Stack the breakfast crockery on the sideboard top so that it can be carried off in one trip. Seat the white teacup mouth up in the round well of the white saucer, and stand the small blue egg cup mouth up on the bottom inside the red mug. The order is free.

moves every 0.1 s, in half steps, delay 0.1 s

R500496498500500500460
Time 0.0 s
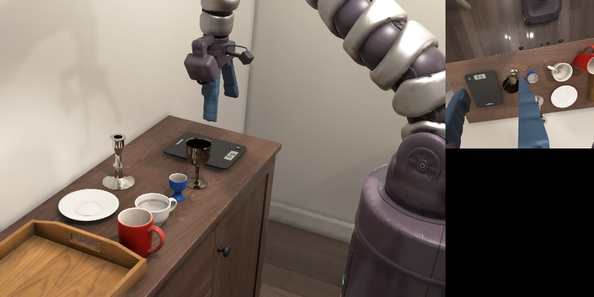C527 R503658602500600500458500409116e531551559

R497500496500500500460
R491506491500500500460
R480516485500500500460
R467526478502500500460
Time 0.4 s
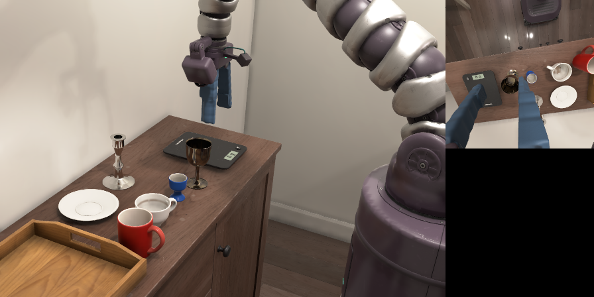C527 R501660601500600499458499409073e530552559

R453538470502500500460
R444548465502500502472
R442558466
R446566467
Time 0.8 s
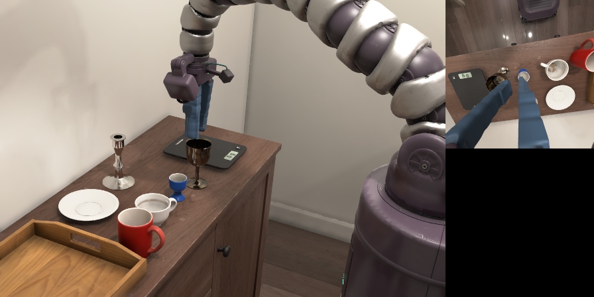C527 R490670595500600499458500409020e522559556

R459564473
R473560476
R484546484
R491528491
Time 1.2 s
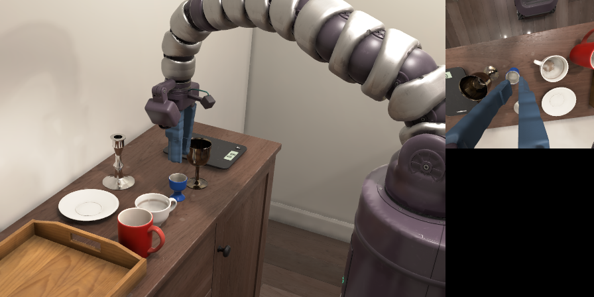C527 R482684590501600500458500409020e513571553

R497514494
R499504496
hold
hold
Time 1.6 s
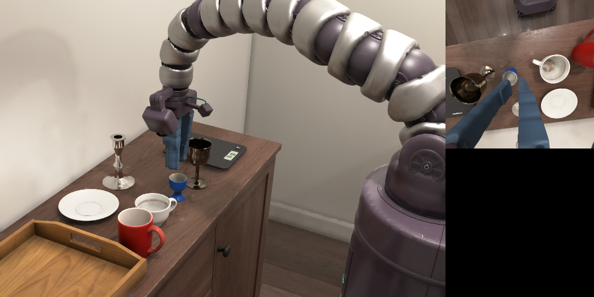C527 R480687590500600500458500409020e512574553

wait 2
R502496496
R503494494
hold
R502494496
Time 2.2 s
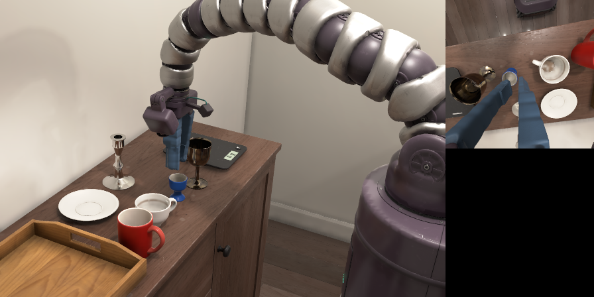C527 R481687589500600500458500409020e512574553

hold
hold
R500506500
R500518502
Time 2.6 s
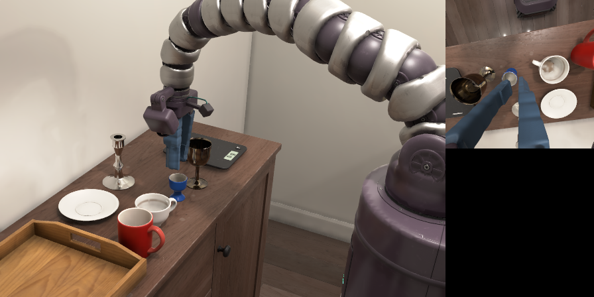C527 R481687589500600500458500409020e512573553

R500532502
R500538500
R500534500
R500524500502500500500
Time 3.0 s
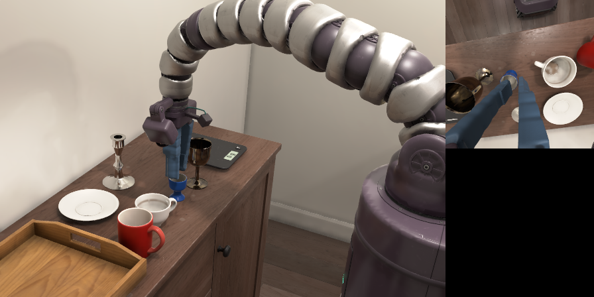C527 R481695590500600499458500409020e511580554

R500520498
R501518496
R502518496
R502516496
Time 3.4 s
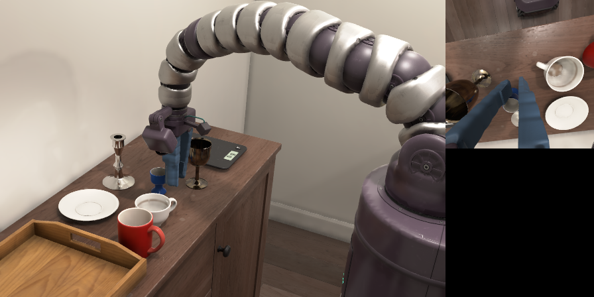C527 R481700590501600500458500409020e510585554

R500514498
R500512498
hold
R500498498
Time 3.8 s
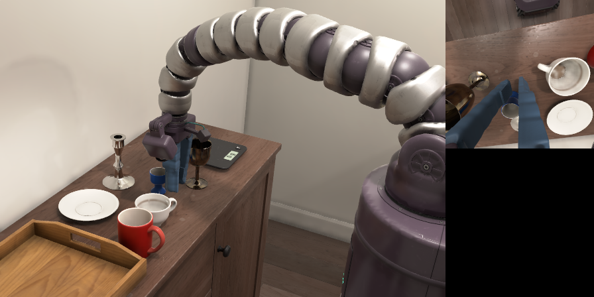C527 R481704590501600500458500409020e510589554

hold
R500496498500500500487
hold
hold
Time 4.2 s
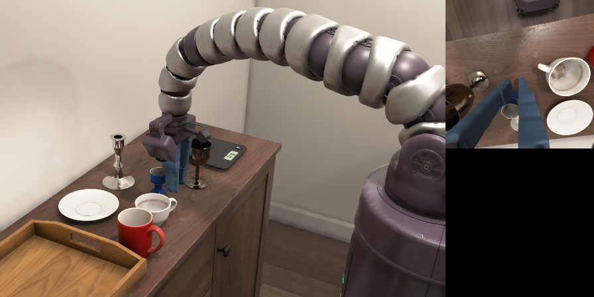C527 R481704590500600500458500409011e510589554

hold
hold
R500496498
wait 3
R500486498500498500516
R500474498500494500500
R498464500500482500500
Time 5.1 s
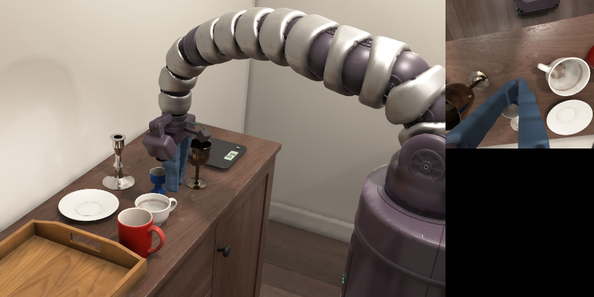C527 R481703590500600500458500409004e510588554

R496458501500472500500
R493460505500466500500
R491464507500466500500
R487466506498466500500
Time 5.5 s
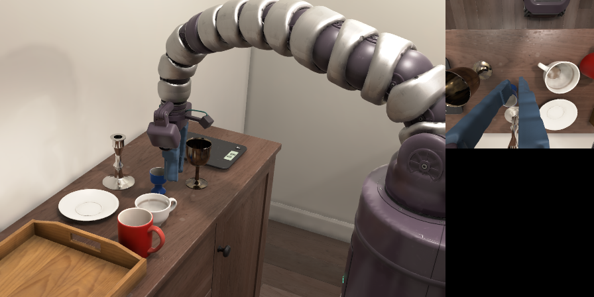C527 R480695591500600501477501403019e511582554

R485468510498464500500
R480474514500464500500
R476480515500468500500
R478488511500476500500
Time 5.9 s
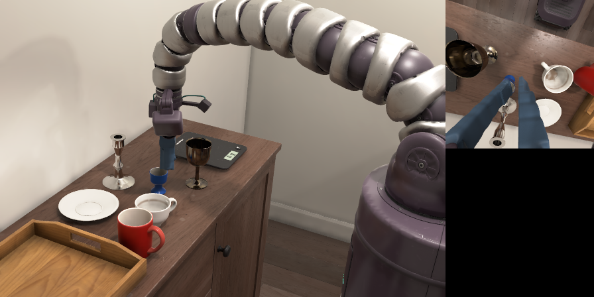C527 R476689594500600500504500400019e510581556

R483492510502484502500
R494496503500492502500
R500498498
hold
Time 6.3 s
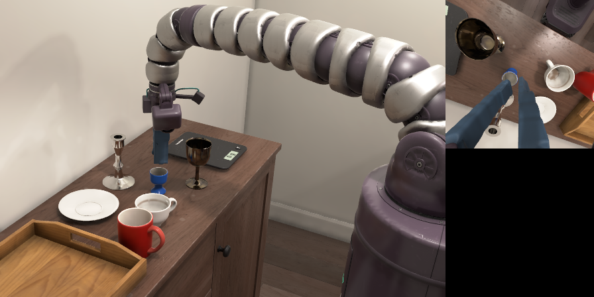C527 R472687597500600500518500402019e509586557

R500496498
R500498498
R500506498
R500516498
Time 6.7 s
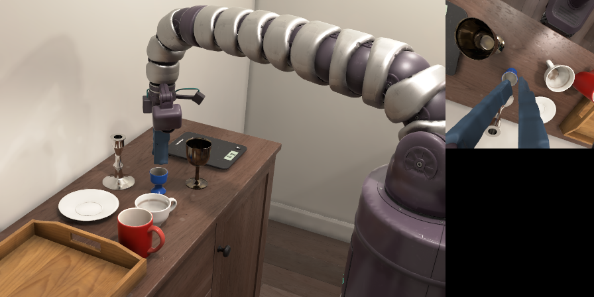C527 R472688597500600500517500402019e509587557

R500528500
R498534500
R498530500
R500524498
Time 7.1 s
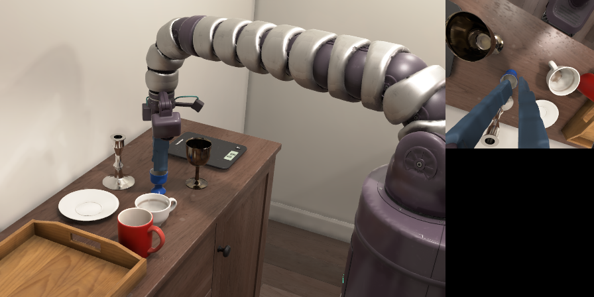C527 R472694597500600499517499402019e509593558

R502518498
R500516498
R500516498
R501516496
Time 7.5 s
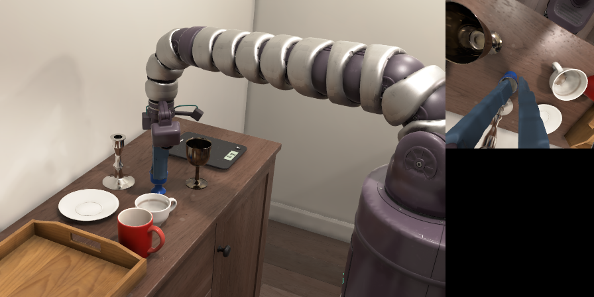C527 R472699597500600499517499402019e509599558

R501514496
R500512498
hold
hold
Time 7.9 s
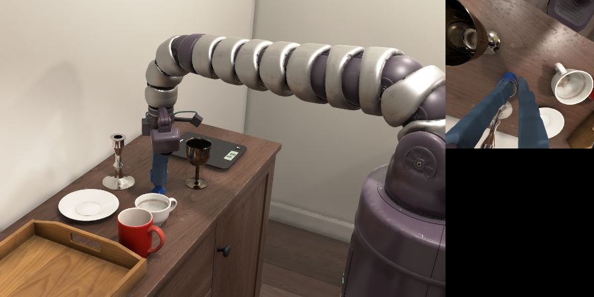C527 R472703597500600499517499402019e509603557

R502494496502500500488
hold
R501496496
hold
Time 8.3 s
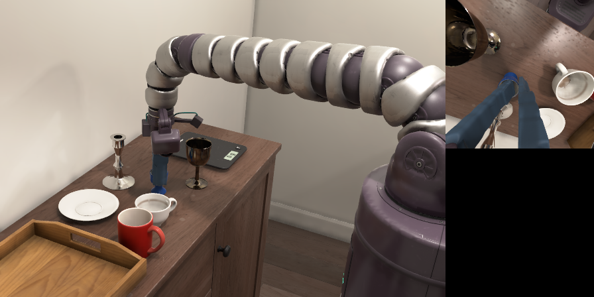C527 R472703597500600500517500402011e509601557

hold
hold
R502486498500500500492
R502472496
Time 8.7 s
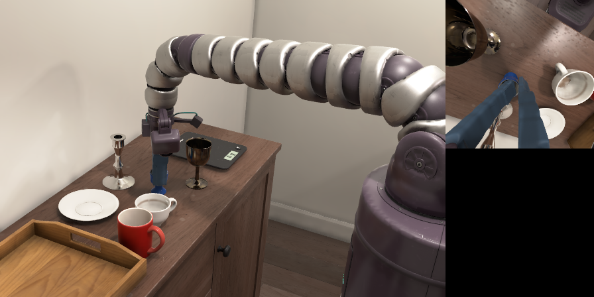C527 R472703597500600500517500402010e509602557

R502446488
R499426478
R497416457e480416467
R494422437e476416453
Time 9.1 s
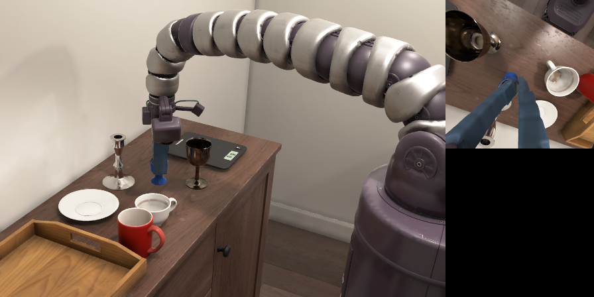C527 R472692594499600501517501401010e509588556

R490432420
R491446412
R490458406
R491466400
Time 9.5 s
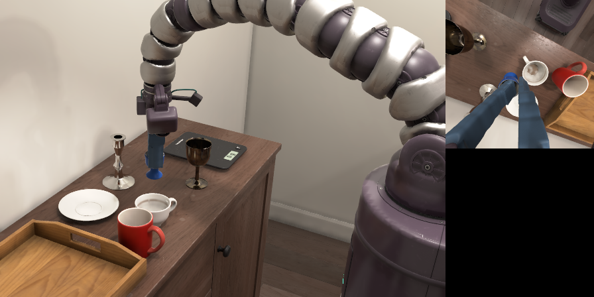C527 R470679575499600501517502402010e506567544

R489474400
R491484396
R489486398
R489492398
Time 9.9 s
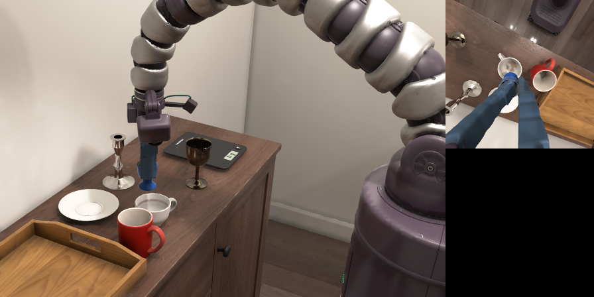C527 R468675553499600501517501402010e504556530

R490500404
R488502418
R493502443
R498502466
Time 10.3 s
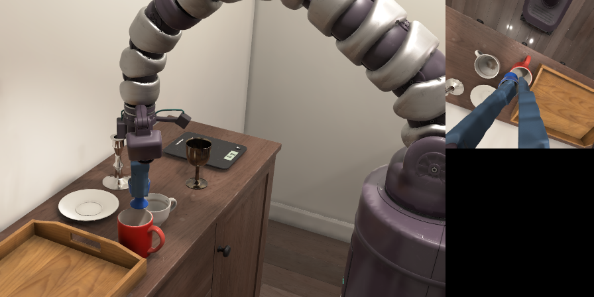C527 R465676534500600501518501402010e500552516

R500500484
R501498494
hold
hold
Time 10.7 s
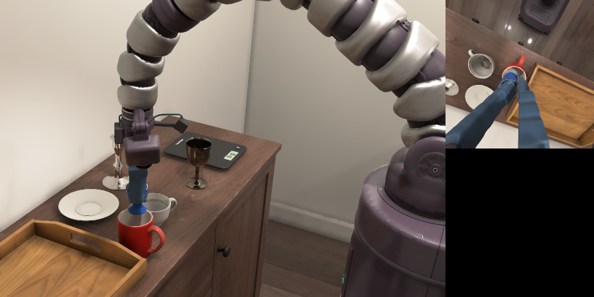C527 R465676531500600500517500402010e499553514

R498500500
R496508501
R496520501
R498530502
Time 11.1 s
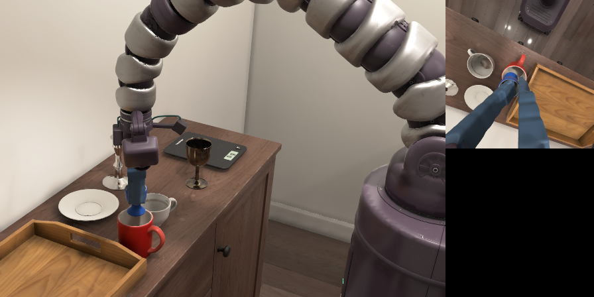C527 R464678531500600499517499402010e498554514

R500536500
R502538500
R502532498
R500526498
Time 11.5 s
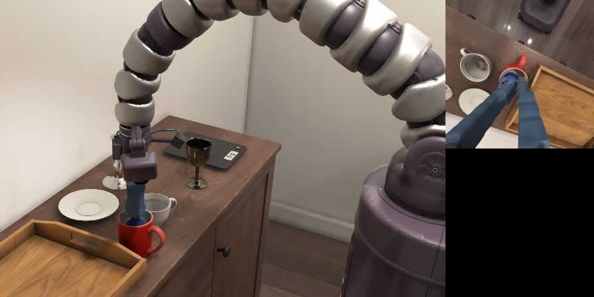C527 R464687531501600499517499402010e496561515

R500522500
R502520500
R502520500
R502520498
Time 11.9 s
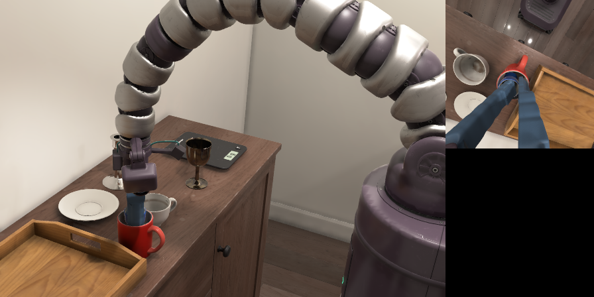C527 R464693531500600500517500402010e495566516

R502522498
R502522498
R502522498
R500520500
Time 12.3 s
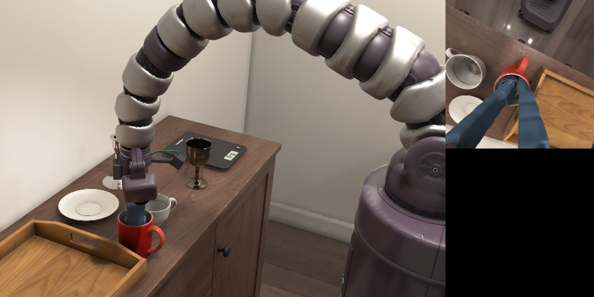C527 R464699531500600500517500402010e494570517

R500516500
R500510500
hold
hold
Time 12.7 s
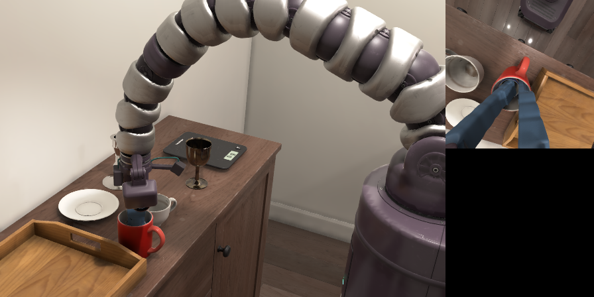C527 R464702531500600500517500402010e493574517

R500502498500500500510
R500502498500500500505
hold
hold
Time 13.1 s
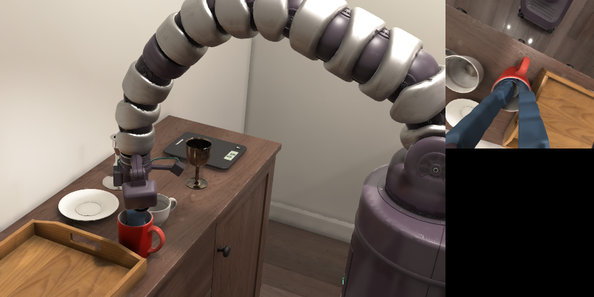C527 R464702531501600500517500402015e493574517

R500494498
R500488498
R500480498
R500472500
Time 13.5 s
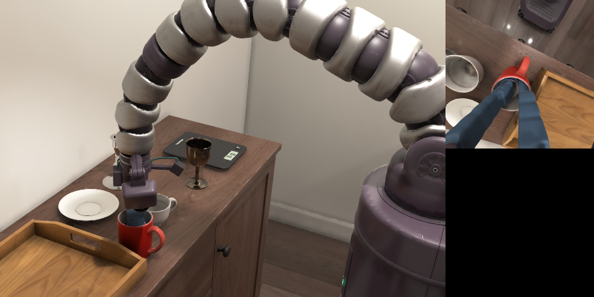C527 R464701531500600500517500402015e493574517

R502464500
R502454498
R502446498500500500500
R504442499
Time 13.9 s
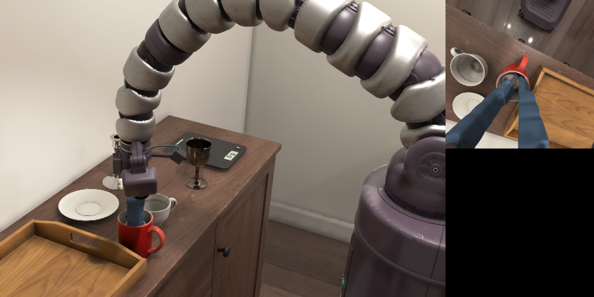C527 R463693531499600500517500402015e495567516

R504446499500500498500
R502460498
R502476500
R502488500
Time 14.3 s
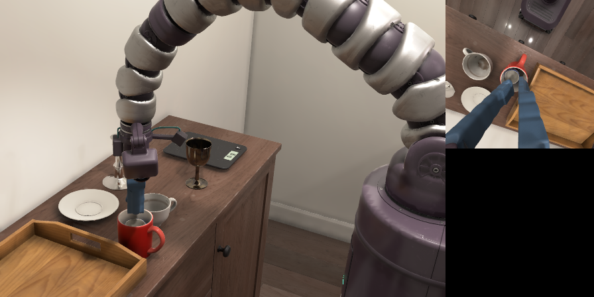C527 R464683531499600500517501402015e497558514

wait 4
R502496500
hold
R502498500
R502498500
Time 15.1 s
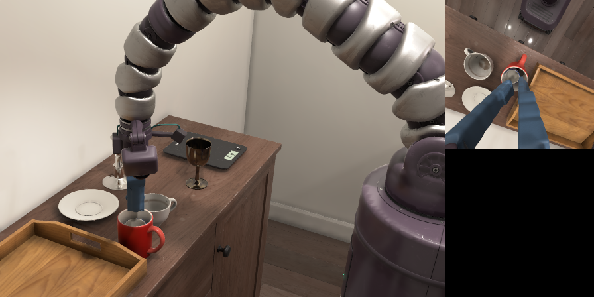C527 R464683531500600500517500402015e497558515

hold
hold
R505494507499500506540
R510492517498500514540
R517490528497502524540
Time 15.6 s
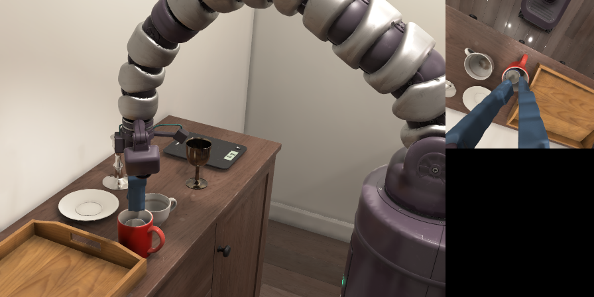C527 R464682533497600500517500402022e498557516

R522490535496504532540
R524496535494502533540
R522498535494502533540
R516502532494504533500
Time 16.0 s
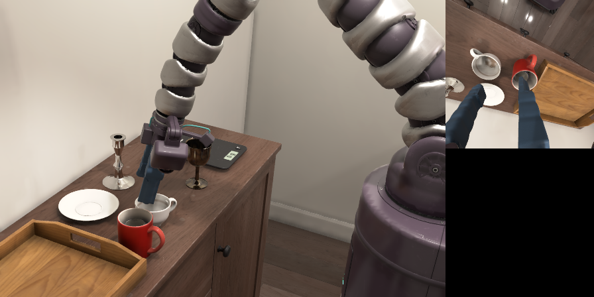C527 R468682540473596497516501401094e514554529

R519506527494502533500
R515508524496502530500e605552562
R513510522496502528500
R512512516495502524500
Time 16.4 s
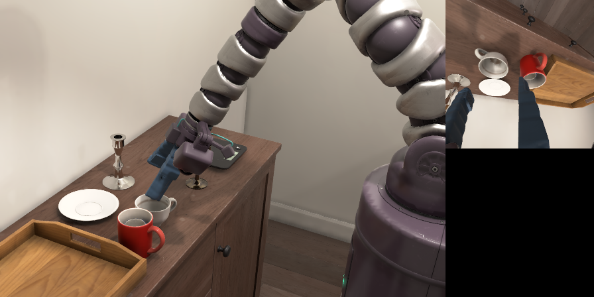C527 R471683546451587494514501401110e538563545

R513512510495502522500e576560520
R511512505498500518500e551548514
R509512507498500516500e537540513
R506510503496500516500e524532515
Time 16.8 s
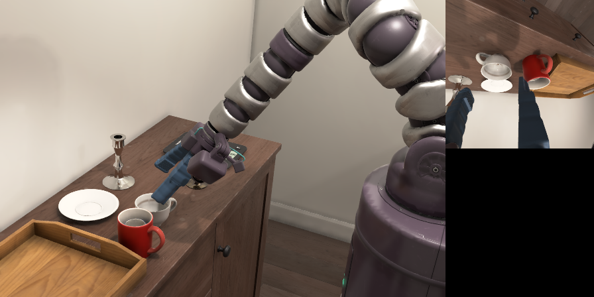C527 R474687549439579492513500401110e554575550

R505510511498502516500e518530518
R504512515500502516500e518532514
R505512509500500514500e515532510
R503504504e508518503
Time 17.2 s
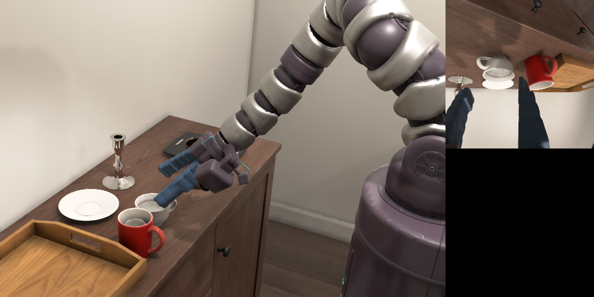C527 R474690551430571492512500401110e559583553

Re502506498
hold
hold
hold
hold
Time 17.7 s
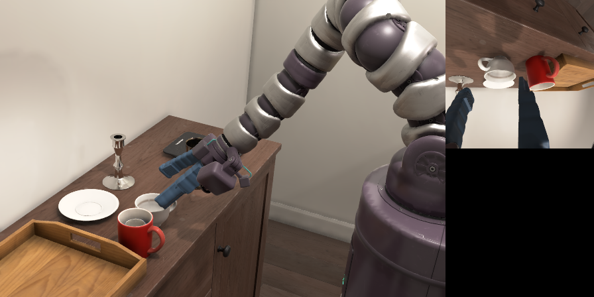C527 R475691552429569492512500401110e561585554

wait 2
R495508495e484506500
R486520496e466514500
R482536498e452526498
R482546500e448532495
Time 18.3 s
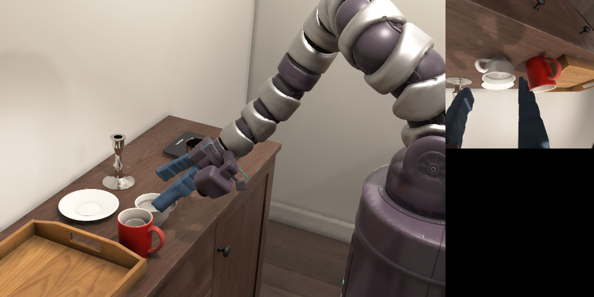C527 R472694552428569491512500401110e557586554

R484540500e454532496
R488532500500502500490
R491522505
R491516505
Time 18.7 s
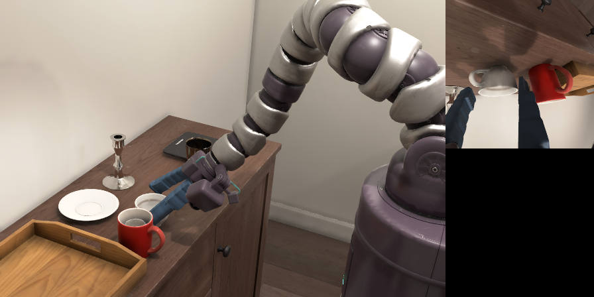C527 R469703553429569491512499401101e547593553

hold
R500500498
hold
R502498496502500500480
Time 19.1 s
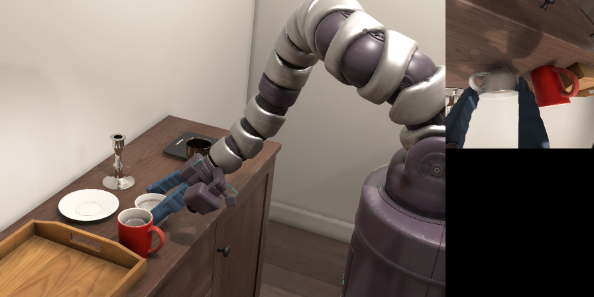C527 R468705554428569491512500401100e544595553

hold
hold
hold
R500498498
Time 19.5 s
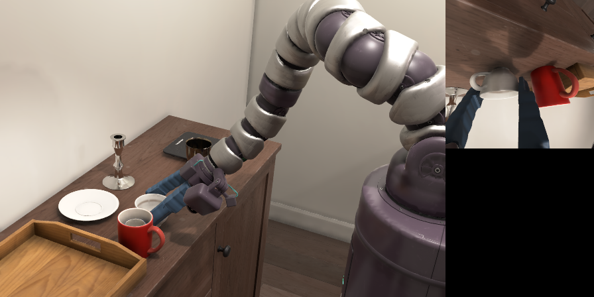C527 R468705554428569492512501401089e544595552

hold
hold
R500488498
R498476498500502500500
R481460504500506500500
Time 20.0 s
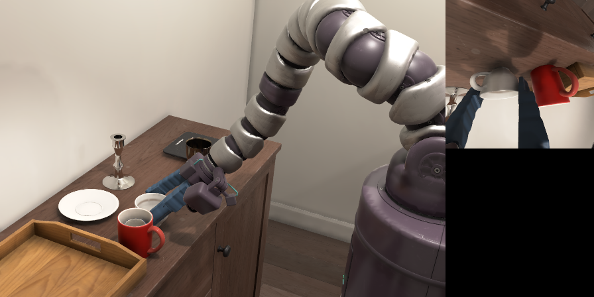C527 R468704554428569492511500401089e545595552

R459452509500508500500
R435456516500510500500
R423468520502514500500
R417480522504518501500e420494462
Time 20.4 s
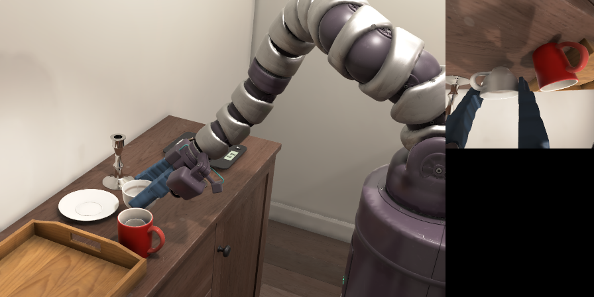C527 R457696556429570496505499400089e539588550

R414486525504520502500
R414492525504520502500
R416498524504520501500
R423504522504518501500
